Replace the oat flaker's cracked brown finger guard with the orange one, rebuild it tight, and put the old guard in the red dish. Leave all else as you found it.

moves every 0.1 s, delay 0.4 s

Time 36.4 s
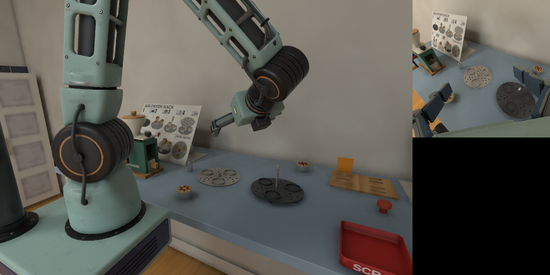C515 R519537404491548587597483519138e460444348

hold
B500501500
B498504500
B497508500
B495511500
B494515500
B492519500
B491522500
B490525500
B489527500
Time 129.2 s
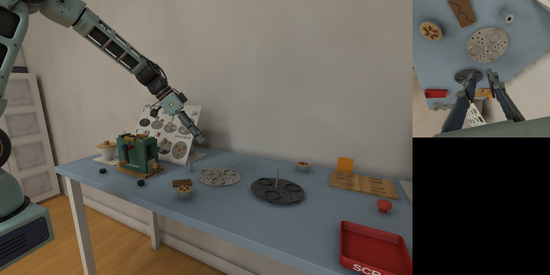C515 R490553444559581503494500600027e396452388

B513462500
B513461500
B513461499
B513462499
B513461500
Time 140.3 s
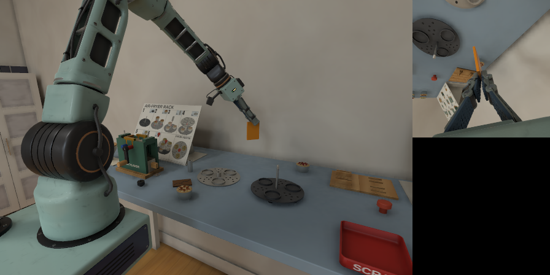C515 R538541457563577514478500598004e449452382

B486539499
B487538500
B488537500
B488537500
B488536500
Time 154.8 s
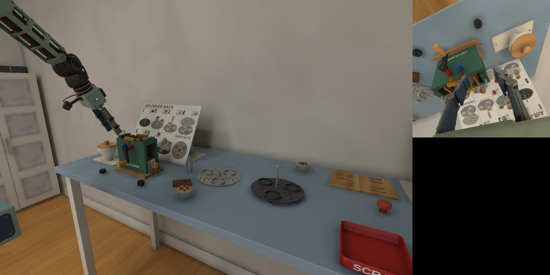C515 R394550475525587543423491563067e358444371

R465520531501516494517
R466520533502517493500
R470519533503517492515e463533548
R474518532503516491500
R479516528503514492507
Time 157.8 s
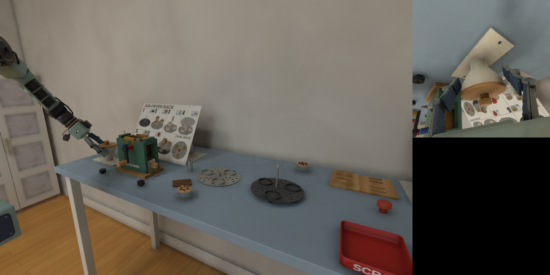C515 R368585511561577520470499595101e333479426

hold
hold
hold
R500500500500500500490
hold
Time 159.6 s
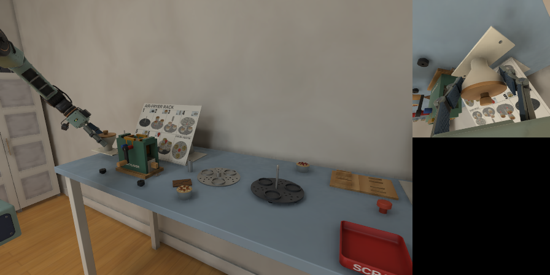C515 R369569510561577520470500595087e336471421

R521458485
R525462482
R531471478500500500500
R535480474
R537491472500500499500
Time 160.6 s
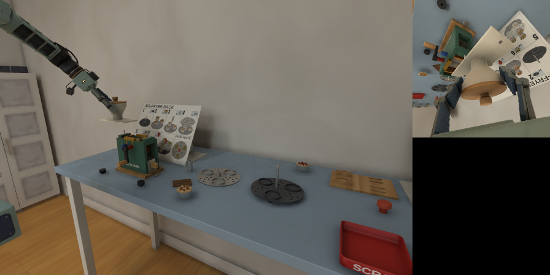C515 R395530492561577520469500595087e349451395

R521509484
R507511494
R500508499
hold
R500499500
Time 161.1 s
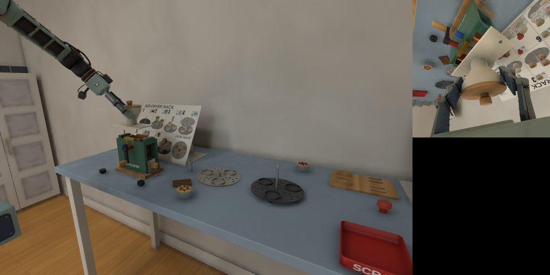C515 R415534477561577520469500595087e355447384

hold
R500500500500499500500
R500503500
R500506499500499500500
R500508500
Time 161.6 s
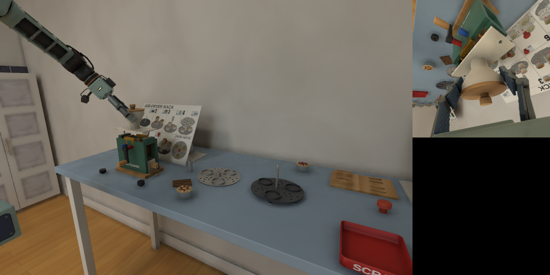C515 R417538476561577520469500595087e355447385

R500508500
hold
hold
hold
hold
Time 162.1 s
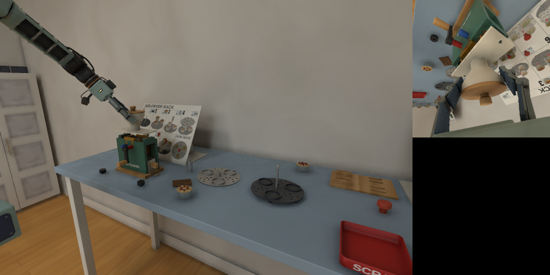C515 R417540476561577521468500595087e355447385

R500503500
R500506500
R500507500
R499506500
R499504500
hold
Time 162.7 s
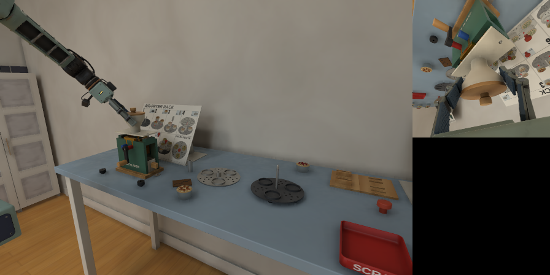C515 R417542476561577521468500595087e355447386

hold
hold
R501500500500500500518
hold
R500500499
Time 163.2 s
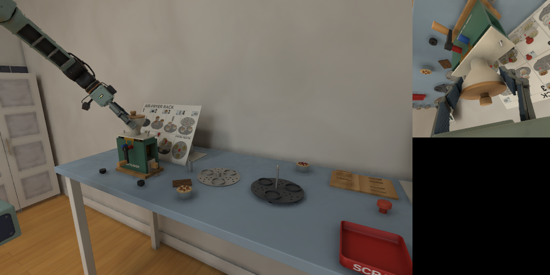C515 R417545476561577521468500595087e355448387

hold
R498497499
R494493499
R488486497
R482478494
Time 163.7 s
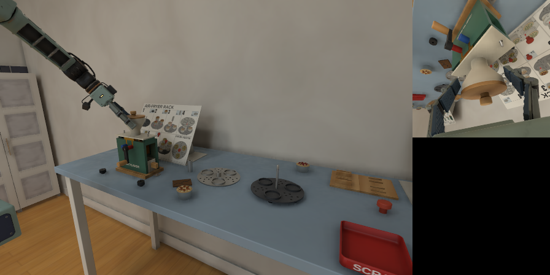C515 R417544475561577521468500595105e355448387

R476476491500500501497
R471479489499500502500
R470495487498499505483
R468518485496498510500
R469536486495498512478
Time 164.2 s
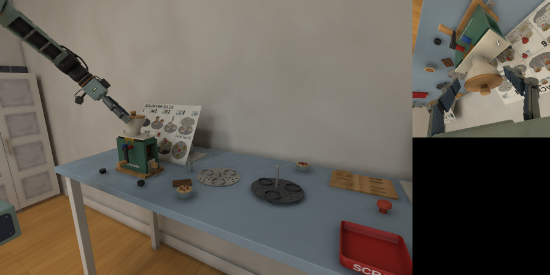C515 R411537473561577521468500595105e355446382

R471543491496498512500
R474546496496498511481
R478547500496498511500
R481547504496498510485
R482548507497498510500
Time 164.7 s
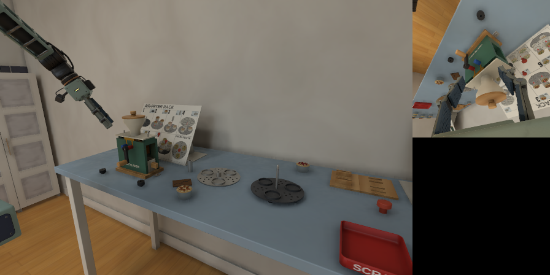C515 R394544466549586518465500594077e354444375

R484547509498498509489
R487543510498498508500
R490535509498499506496
R494523506499499504500
R496511502
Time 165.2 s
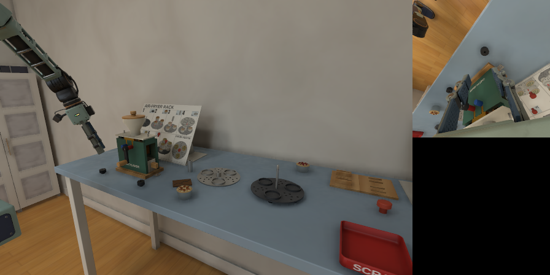C515 R383570467531594512462500592052e353448388

R499503501
R499501500
R500500500
hold
R500502500500500501497
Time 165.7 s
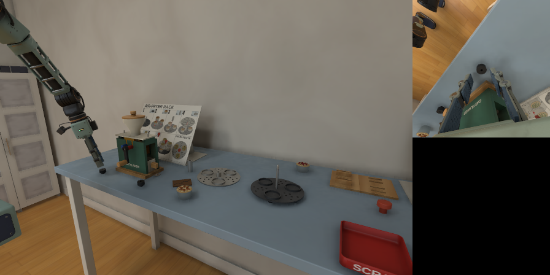C515 R379583470524596510460500592044e354454401

R500507500
R501513501500501500496
R501519502
R500519501500500500497
R500515500
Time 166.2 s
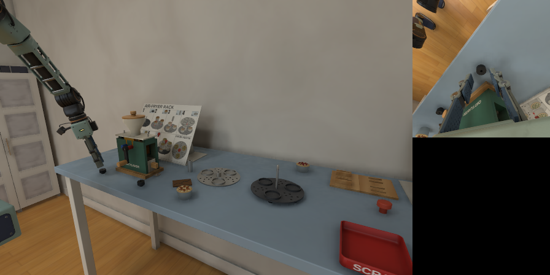C515 R379584470523597511460500592041e354454401

R500509500
hold
hold
R500501500500500500483
hold
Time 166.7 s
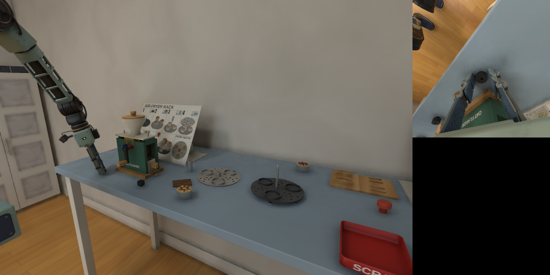C515 R379593471523597510461500592035e354458407

hold
hold
hold
hold
R500500500500500500490
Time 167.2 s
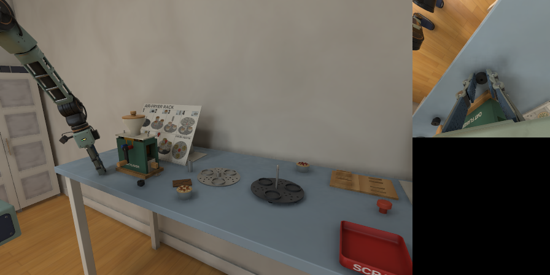C515 R379593471524597510461500592025e354458408

hold
hold
hold
hold
R500494500
R501486501500501500500
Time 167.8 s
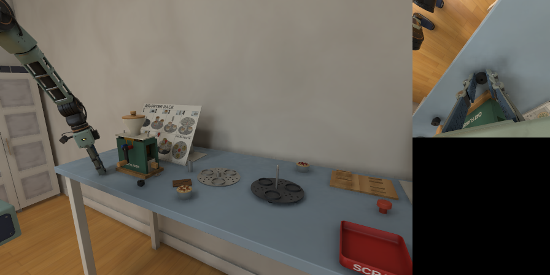C515 R379593471524597510461500592024e354458408

R501472501500503500500
R501461501500507500500
R501452501500514500500
R503450502499522500500
R505450502499527500500
R506450503499529500500
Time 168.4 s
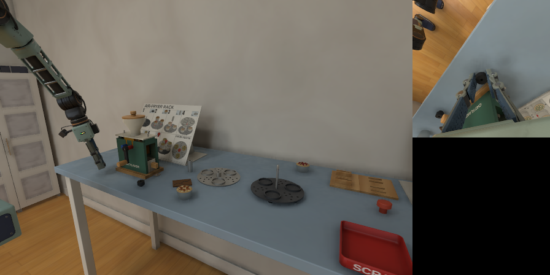C515 R379584471524597510464500593024e354456404

R512452508499530500500
R519459515499530500500
R526468524499527500500
R531475531500523500500
R533484530500518500500
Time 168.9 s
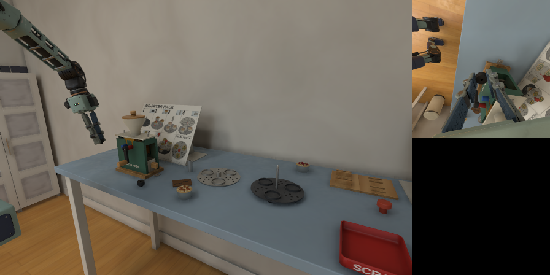C515 R382556472525597498509500600024e353451395

R532491523500513499500
R525498511500507499500
R517503500
R508503496
hold
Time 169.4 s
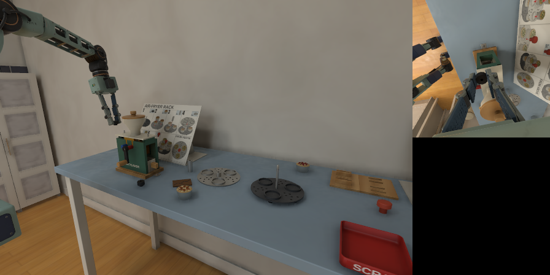C515 R396541486521597487550501587024e357460410

hold
hold
R500506501
R500512501
R500516501
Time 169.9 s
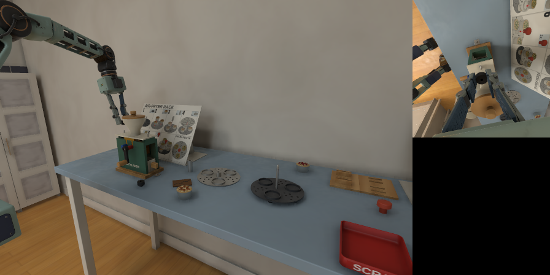C515 R402542487521597486553500585024e360463414

R500515501
R500512501
R500510501
hold
hold
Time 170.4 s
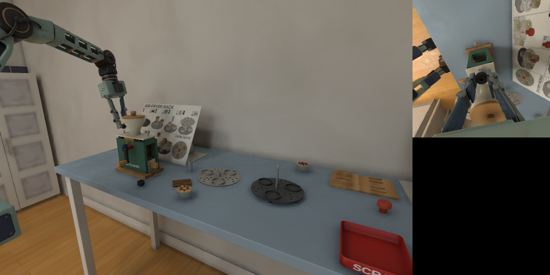C515 R402547487522597486553501585024e360464415

hold
R500500500
R500500500500505499500
R501501502500525500500
R502501503500546500500
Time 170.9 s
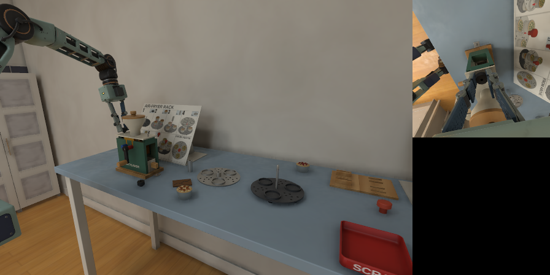C515 R402550487522597486553501585024e360464416

R503501503500556500500
R503500502500555500506
R502501501500534500500
R501501500500508500510
R499500500501478500509
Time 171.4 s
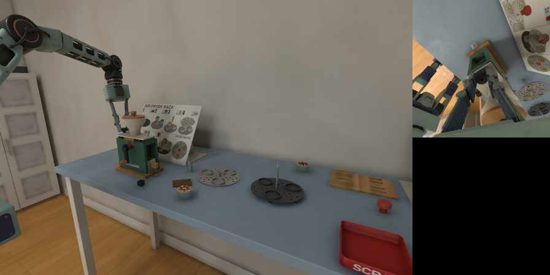C515 R403550488513597477586500551024e361470421

R497499499501453500500
R496499498501443499500e488472475
R498500498500442499500e493470470
R499499497500442500500
R499499497500443500500
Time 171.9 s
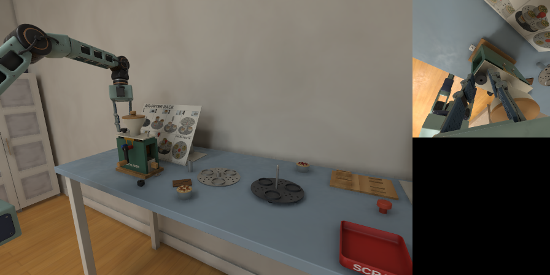C515 R403551488509597476593501536034e364475426

R499499497501441500500
R500499497500445500494
R500499498500467500500
R500500500500492500485
R500501502500522501500
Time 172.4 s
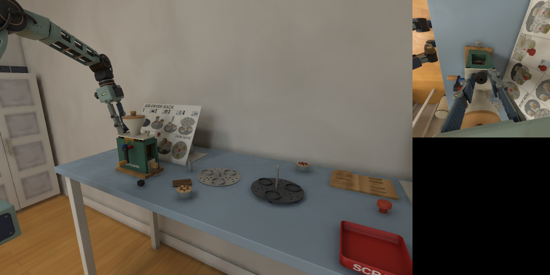C515 R402551487526597498508500600034e360459410

R500501503500547501500
R500501504499557500500
R500501504500559500500
R501501504501559500500
R502501503500559500500
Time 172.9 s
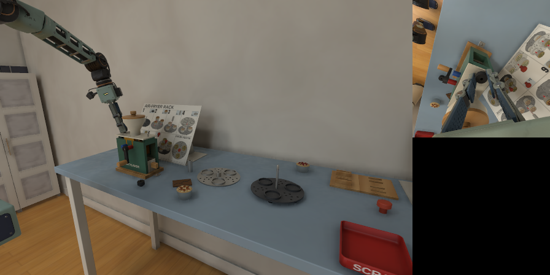C515 R402551486526597502492500600025e362455403

R502501503500560500490
R502501502500554499505
R501501502500534499500
R500501502501510499510
R499501501501478499509
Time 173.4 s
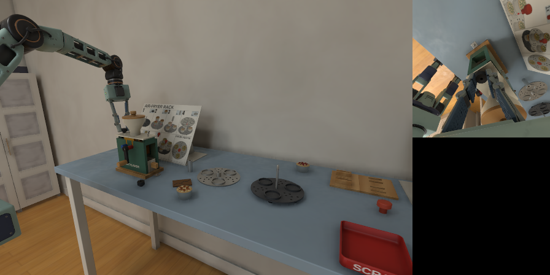C515 R403551488513597477586501551025e362469421

R498500499500453500500
R497499499500443500500
R497499498501441499500
R498499497501441500500
R499499497500441500500
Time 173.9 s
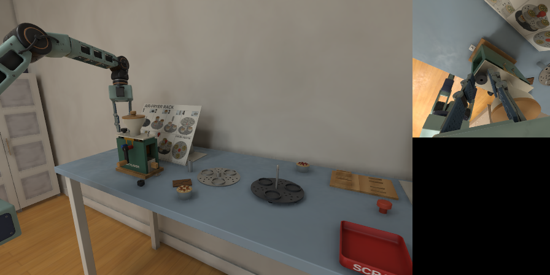C515 R403551488509597476593500535034e364474426

R501500497500442500500
R500500497500445500494
R500499498500467500500
R500499500500491500486
R500500502500522501500
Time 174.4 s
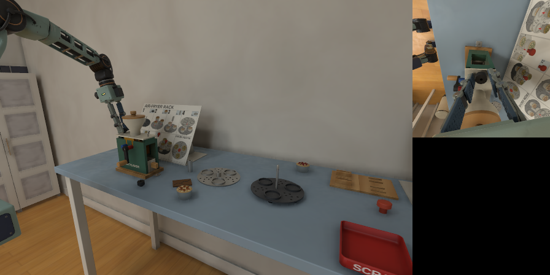C515 R402551487526597498508500600034e360460410

R499501503500547501500
R500501504500557500500
R500501504500559500500
R501501504500559500490
R501501503500558499500
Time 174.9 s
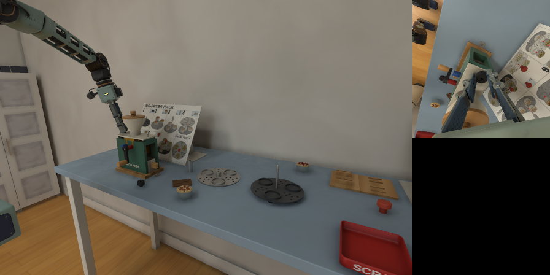C515 R402551486525597502492500600025e361455403

R502501503500558499500
R502501502500554499505
R501501502500534499500
R500501502500510499510
R499501501501478499509
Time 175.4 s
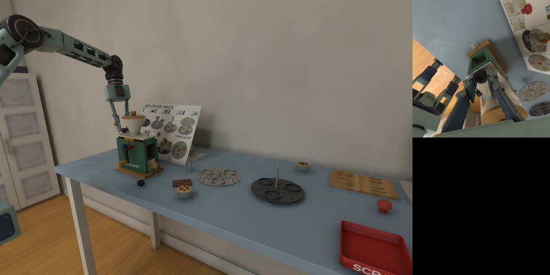C515 R403551487512597477586501551024e361470422

R498500499501453500500
R497499498501443500500
R498499498501442499500
R498499498500442499500
R499499497500442500500
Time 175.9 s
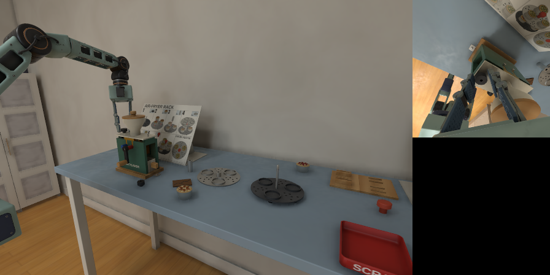C515 R403551488509597476593500537034e364474426

R500500497500441500500
R500499497500445500494
R499499498500466500500
R500500500500492500484
R500501502500522501500
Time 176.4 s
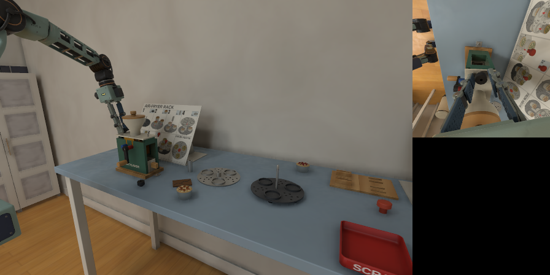C515 R402551487526597497509500600034e359460410

R500501503500547501500
R500501504500557500500e498523534
R501501504500559500500
R501501503500560500500
R502501503500559500490
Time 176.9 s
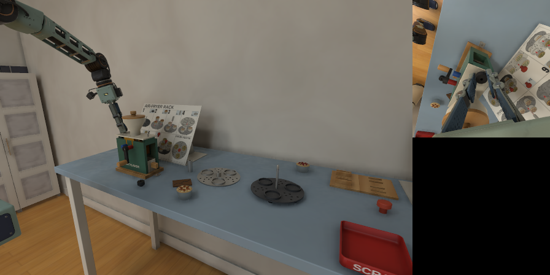C515 R402551486525597502492500600025e361455403

R502501503500558499500
R502501502500554499505
R501501502500535499500
R500501501500509499510
R499501501501479499509
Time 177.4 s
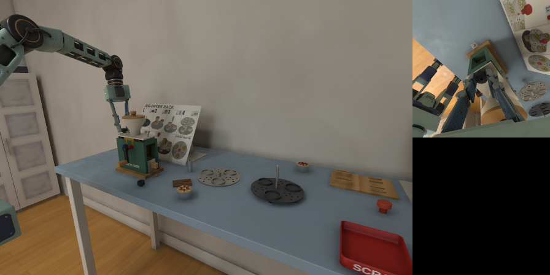C515 R403551488513597478586501552025e362469421

R498500499501454500500
R497498498500443500500
R498499498500442499500
R498500498501440499500
R498499497501442500500
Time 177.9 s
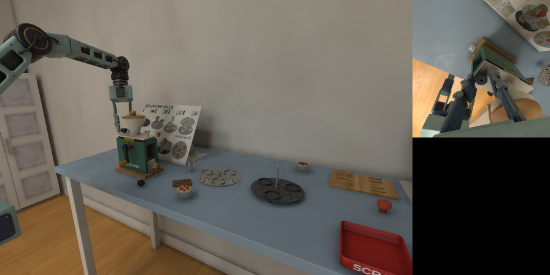C515 R403551488509597476593500536034e364474426

R500499497500441500500
R501499498500445500497
R500499498500466500500
R500500499500488500500
hold
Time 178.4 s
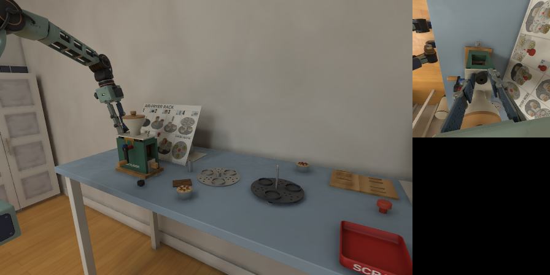C515 R402551487526597498509500600034e360460410

R500500500
hold
hold
R500500501499524500487
R500500502499549500500
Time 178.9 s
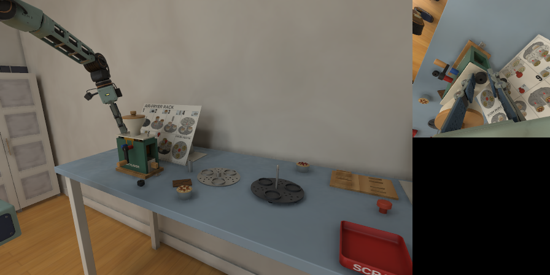C515 R402551486525597509467500594031e362454401

R499501504499557500500
R501501503500559500500
R502501503500558500500
R502501503500559499500
R503501503500559499490
R503501503500554499505
